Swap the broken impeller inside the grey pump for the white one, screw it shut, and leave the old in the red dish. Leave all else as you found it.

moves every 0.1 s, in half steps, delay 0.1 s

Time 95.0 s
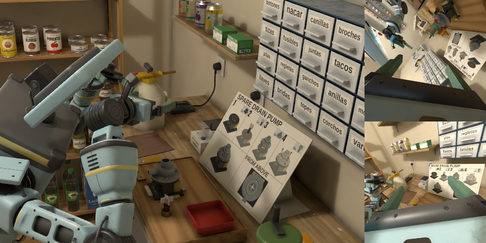C525 R484622549549514586587500450110e466673454 L450642632557511419571543555110e392707694

hold
R500496500 L500496500
R497486499e499488503 L498486501e498486501
R497472499e498476504 L497474499e496474500
R497460499e495466503 L497464499e493462500
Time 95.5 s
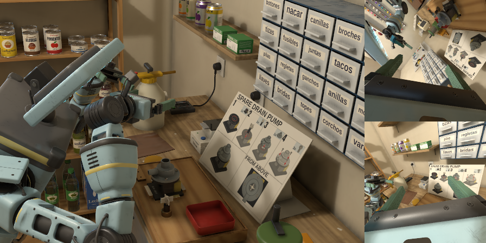C525 R484619549549514586587500450110e466672454 L450640632557511419571543555110e392706694

R498454501499500498500e495458503 L499454498501500497500e494452502
R497444499e496450505 L500444500e496442505
R497446499e495450503 L498446501e496444505
R498452501502500499500e491456501 L498452501e496452500
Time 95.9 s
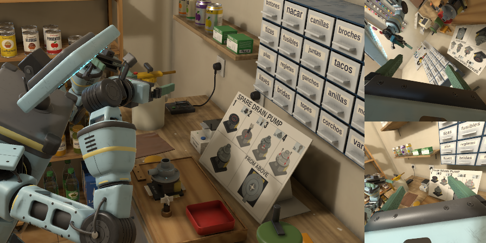C525 R483608549549514586587499450110e465663455 L449629632557510419572542556110e391695695

R498458501e489460498 L497458499e496458498
R497456499e489456498 L497456499e494458499
R499460498e487460499 L497460499e493460497
R497458499e484458498 L500460500499500498500e492460495
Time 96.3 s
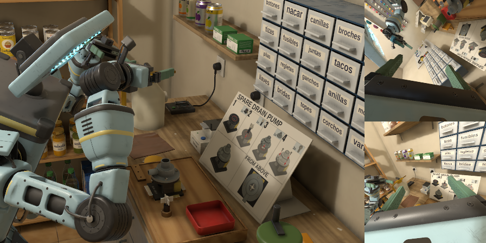C525 R483598549549513586587499450110e463653455 L449619632557510419572542556110e390685695

R498458501499500498500e484458498 L500458500e492460495
R497458499e482458497 L498458501e492456495
R497458499e480458499 L497458499502500499500e491454497
R500458500e477458498 L497458499e488454496
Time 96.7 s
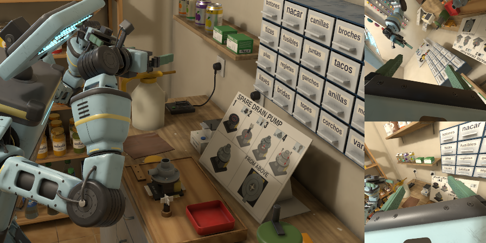C525 R482588549549513586587498450110e459643455 L448610632557509418572542555110e388676694

R500460500e475460497 L500460500e485454495
R503464501e470462498 L503464501e483456496
R506472501e467466497 L504470500499500503500e481458496
R509484499499500503500e465476497 L504480500e478466492
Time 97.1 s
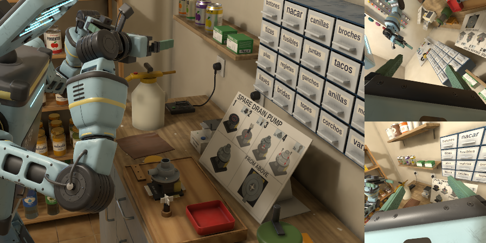C525 R482579549549513586587498450110e454634455 L448601632557510418572541555110e385665694

R512498500500500504500e473488498 L508492502499500503500e482478495
R512508500500500504500e490502499 L510504501500500504500
R510510501
L500496500500498500500
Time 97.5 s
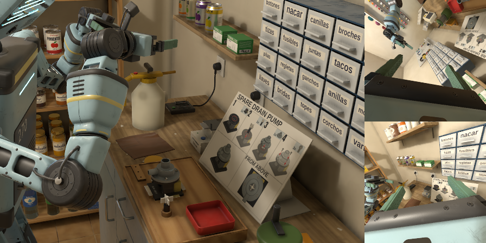C525 R485580549549514586587501450110e448631454 L450601632556511418571544555110e382660693

hold
hold
R497498499 B500499502
B501494509
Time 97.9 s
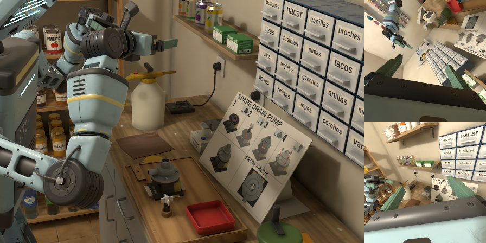C525 R484579549549514586587500450110e449631454 L450600632557511419571544556110e382660693

B502487520
B503479531
B504473540
B505470546
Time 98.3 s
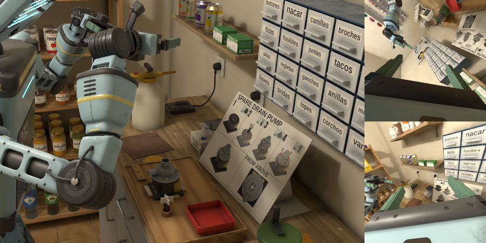C525 R486579551543514589590500457110e455631454 L446600632563511423567544560110e375660688

B505469548
B505470547
B504473543
B503477535
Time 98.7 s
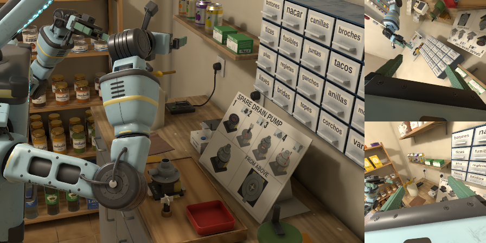C525 R489579554531514594595500469110e472631454 L439600628572511432558544569110e360660675

B502483525
B502491513
hold
hold
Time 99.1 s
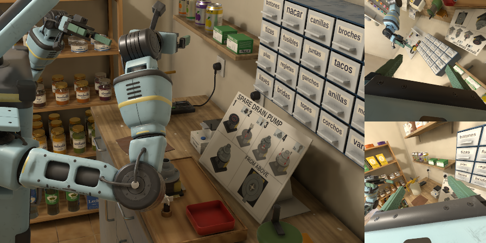C525 R491579555523514596597500476110e482631455 L434600625577511438553543573110e352660666

hold
hold
hold
hold
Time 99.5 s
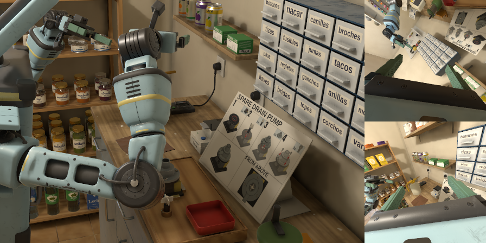C525 R490579556524514596597500476110e482631455 L434600626577511438553543573110e352660666

hold
hold
hold
hold
R506522487495506503460 L505504490508504495460
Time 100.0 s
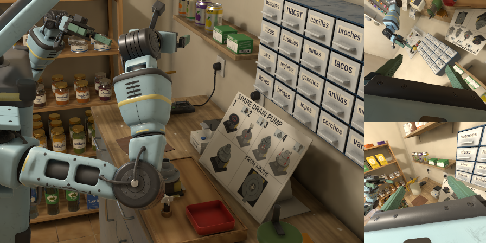C525 R490579556524514596597500476110e482631455 L434600626577511438553543573110e352660666

R512548474490512506460 L512508478517508486460
R515576457486520511460 L519512464528512477460
R519594445483524514460 L525514453537514472500
R520600442481526515472 L525516450537514469500
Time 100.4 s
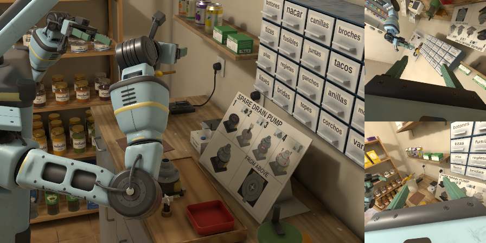C525 R492589551531522593595503468080e480634448 L437601622575512435560528574077e355660666

R520600442478526514500 L525516453537516469500
R520602442476528515500 L522516457538518471500
R520604439478528517500 L522516457538518471500
R519604438479528516500 L522518457538518471500
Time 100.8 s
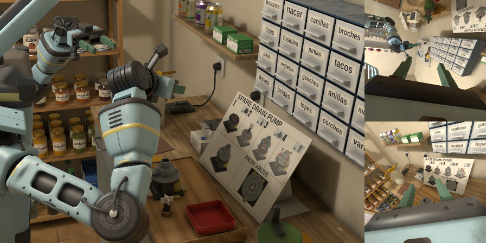C525 R497611538545539580586506449052e474639435 L442605611570515430572492569066e363661666

R519602438478526514500 L521516458538518471500
R518600439478526514500 L520516461538518471500
R516600440481526515500 L522516460538518471500
R518600439479526516500 L520516461537518472500
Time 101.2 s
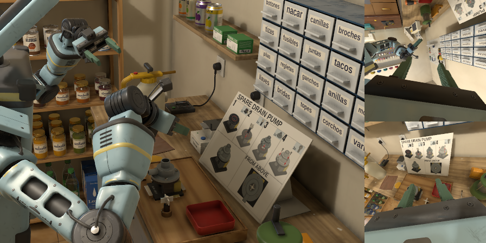C525 R501634524554556562572506431052e466643424 L447609602564522426574457551066e373660665

R518600439479526516500 L519516464537518472500
R515600438478528514500e477506475 L519516466538520471500
R515600438478528514500 L519516466538520471500
R515598438479526516500 L518516465537520472500
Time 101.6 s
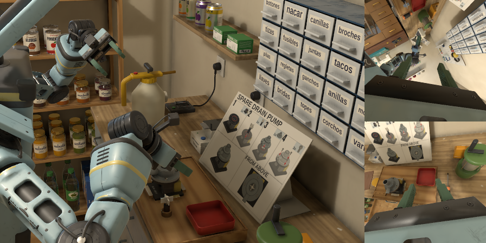C525 R504656511558571541557501418052e460645417 L452613594558530425567430524066e384659663

R515598438479526516500 L521516465537520472500
R518598443480526513500 L519514466537520472500
R522600453482524512500 L517516468537520472500
R532600472488516508500 L518516469539520472500
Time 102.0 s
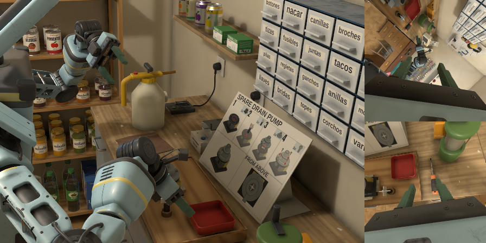C525 R508678497555582517539493408052e456649415 L456616586554540426552415492066e393656660

R541596490 L519514471539522472500
R537578502 L519514471538522473500
R528554506 L517516470538520473500
R515526505 L518514472538520473500
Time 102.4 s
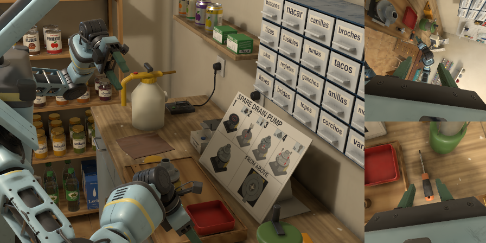C525 R515699494553585509533490406052e456656418 L461620579551550430530414460066e402652656

L518514472538522473500
L518514472538522473500
L518516472539522475500
L519514474540522477500
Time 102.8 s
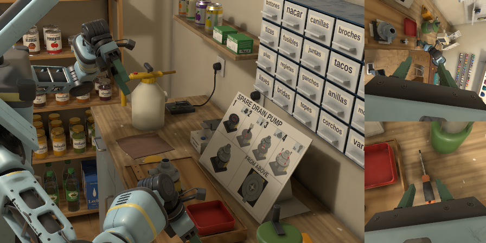C525 R517702494553584509533490406052e456658419 L464623574551558437507424436066e410647653

L518514476540520477500
L517512475540520477500
L519512474540522477500
L519512474540522477500
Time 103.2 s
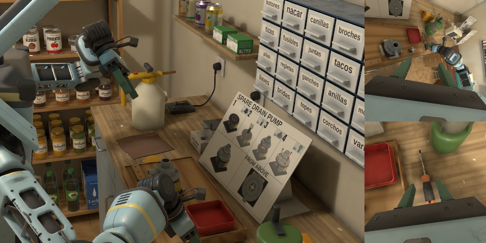C525 R517702494553584509533490406052e456658419 L469626567553568449481451415066e417640648

R502500499 L517514475541522478500e529476472
L518512476541520478500
L520512475542520480500
L518512476543520482500
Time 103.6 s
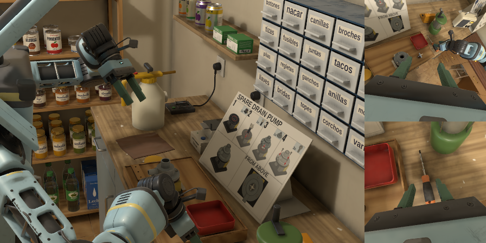C525 R517702494553584509533490406052e456658419 L473629562558572462460485410066e423634642

L518512476544520483500
L518510476544520483500
L519510478544520483500
L519510478543520482500
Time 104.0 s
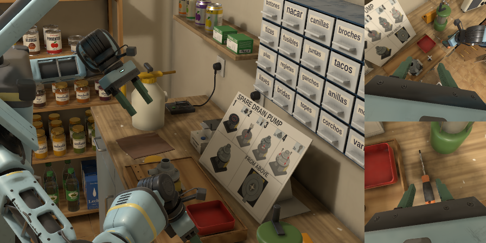C525 R517702494553584509533490406052e456658419 L477631557562575476448516416066e429625635

L518510476541520483500e515456469
L514508481535516487500e509450477
L510504486524510489500e505462485
L505502492511504495500
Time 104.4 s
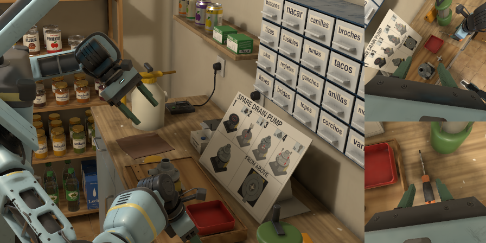C525 R517702494553584509533490406052e456658419 L481633552569572491440550437066e432616629

hold
hold
R508518502500498500488
R517536504
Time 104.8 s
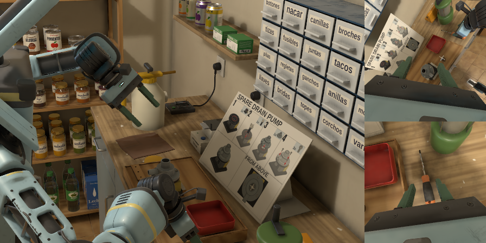C525 R517702494553584509533490406052e456658419 L482633551570571494440554441066e433614628

R521548503
R522548505e505514516
R519542504500498500500
R516532502
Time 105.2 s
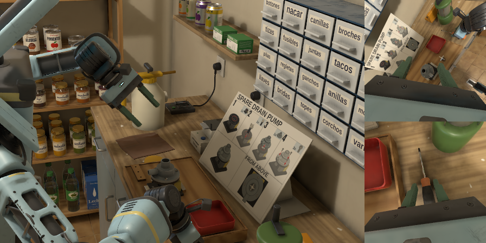C525 R522711495553584510534490406040e456661422 L482634551570571494440554441066e433614628

R511522502 L500500500
R506514501
R503508501
hold
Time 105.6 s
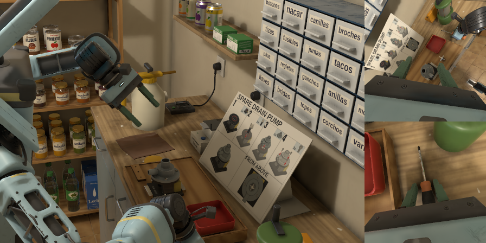C525 R524717496553584510535490407040e456663424 L482634551570571494440554441066e433614628

hold
R500498500500500500460
hold
R500500500
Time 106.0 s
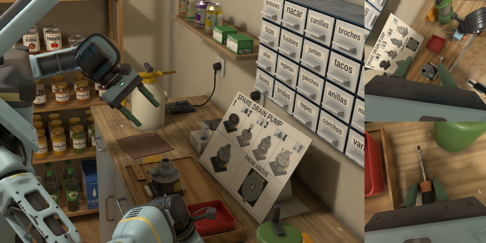C525 R524717496553584510535490407033e456663424 L482634551570571494440554441066e433614628

hold
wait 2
R498490504
R495476508
R495452515
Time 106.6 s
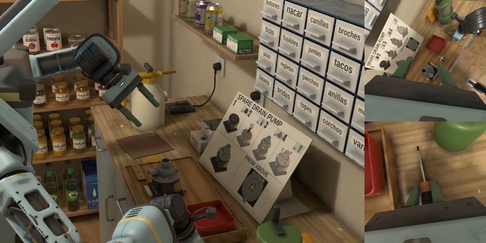C525 R524716496553584510535490407026e457663424 L482634551570571494440554441066e433614628

R494432523
R488412534
R485404543502502503500
R481414548510510512500
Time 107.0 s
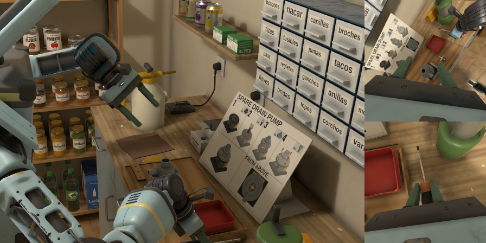C525 R522702501553584510535490407026e460660426 L482634551570571494440554441066e433614628

R479432549520520523500
R477446553524524530500
R475452554527526530500
R475452557527528530500
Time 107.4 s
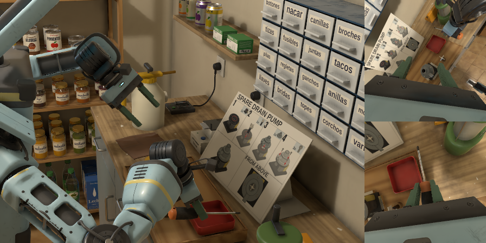C525 R519687510544589514525503403026e467659435 L482634551570571494440554441066e433614628

R474454560527528530500
R474454560528528532500
R474454560528528532500
R475452561527528530500e516490540
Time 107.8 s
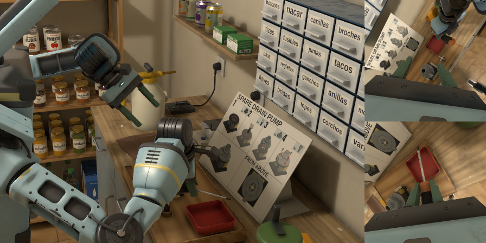C525 R512676524524593527498529404026e472659446 L482634551570571494440554441066e433614628

R475452561527528530500e518480529
R476450558528528529500e514486529
R476454558528528532500e508500535
R477450557528526529500
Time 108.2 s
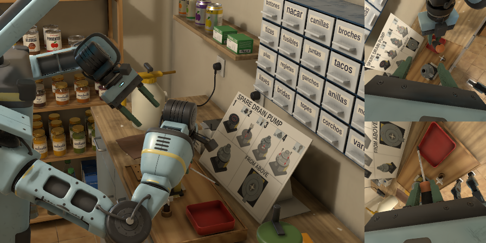C525 R507667536511591540473542413026e475657454 L482634551570571494440554441066e433614628

R481456552523524525500
R486470538517516520500
R491482523510510512500
R497492509
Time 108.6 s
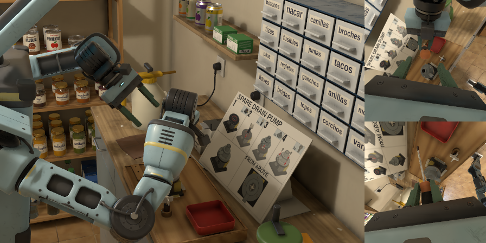C525 R503657548502583556448548429026e476658462 L482634551570571494440554441066e433614628

hold
hold
hold
L518512503
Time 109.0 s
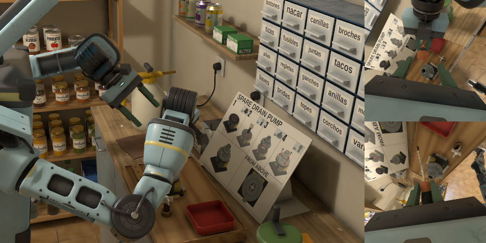C525 R502655550500581558444548433026e476658463 L482634551570571494440554441066e433614628

L538526504501500502500
L549540502
L550544496
L542540495
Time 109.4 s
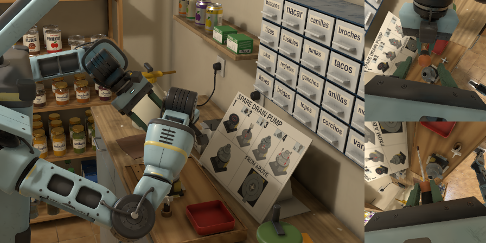C525 R502655550500581558444548432026e476658462 L490640552570571494440554441066e433617627

L531530497
L521522499
L513514499
L506506498
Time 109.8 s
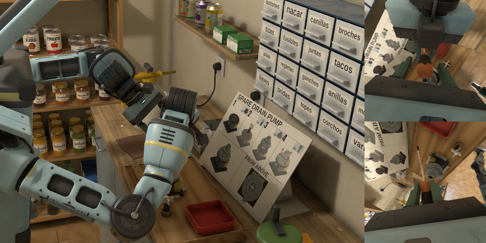C525 R502655550500581558444548432026e476658462 L496646551570571494440554441066e434621626

hold
hold
L498500501500500500460
L500500500500500500460
L500500500500500500460
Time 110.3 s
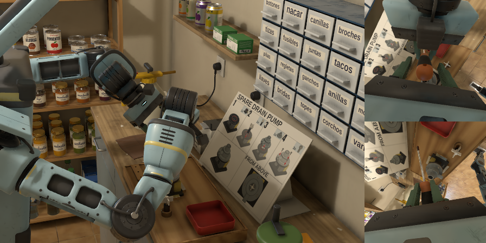C525 R502655550500581558444548432026e476658462 L497647551570571494440554441065e434621625

L500500500500500500460
L500500500500500500463
hold
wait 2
R501498502502500499529
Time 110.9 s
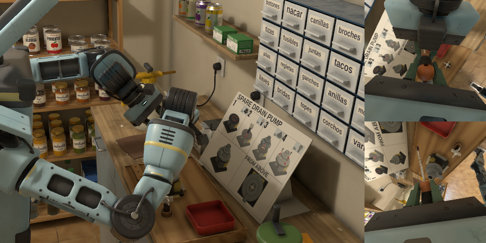C525 R502655550500581558445548432026e476658462 L497647551570571494440554441033e434621625

hold
hold
hold
hold
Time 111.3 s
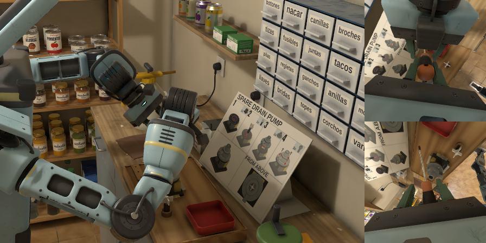C525 R502655550501581559445549433054e476658462 L497647551570571494440554441033e434621625

hold
R499490491
R499470477
R498458461500496496500
R500462448499490487500
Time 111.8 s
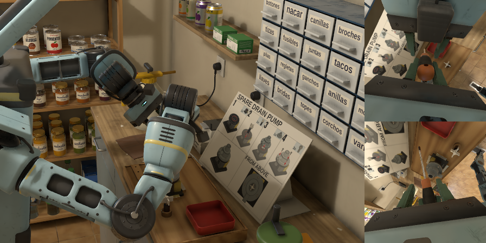C525 R502651546501581559445549432055e477656461 L497647551570571494440554441033e434621625

R500482448498480475500
R500508460498470463500
R499528469499466458500 L498498501498496504500
R500536474498464456500 L496494505495492510500
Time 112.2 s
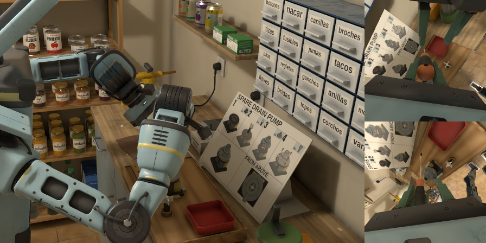C525 R502649536509581558470558424055e476655452 L497647551570572494440554441033e434621625

R500538474498464456500 L494492509490486521500
R500538474498466456500 L493492512486480530500
R499538477498466456500 L493490514487476535500
R495536482498464456500 L493492514488472536500e511496476
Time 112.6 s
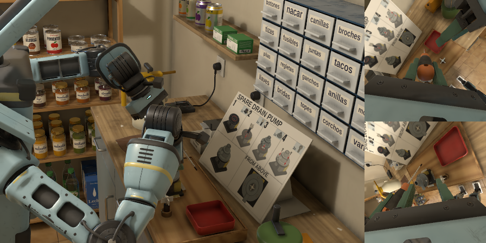C525 R502657531520577561511560421055e469659440 L495645553556583496440537429033e435620624

R492536491500464455500 L495496515489470538500
R486538504500466455500 L497500514491470537500
R480538520498466456500 L500500514494470535500e505472475
R473540539498466456500 L500508514495470537500e504468476
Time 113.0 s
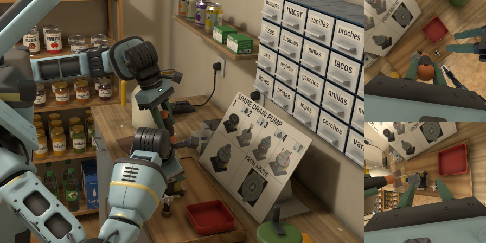C525 R500666530528569567550549429055e461664430 L494645556531595498450514414033e437619618

R467540552498466456500 L504514517497468535500e505470471
R465542556498466456500 L509522518498468534500e508484464
R464538559498464456500 L507524519500470526500e506494472
R464540559498464456500 L499528517501474516500e501498497
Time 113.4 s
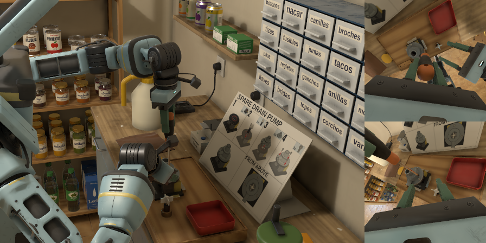C525 R493673540531561573577529443055e457670431 L495648559508600499468502405033e438613612

R466534550498470461500 L492524517502478506500e499496513
R473526539499478469500 L491516513501486502500e496500517
R485514524500486481500 L493506504500494500500
R492508510
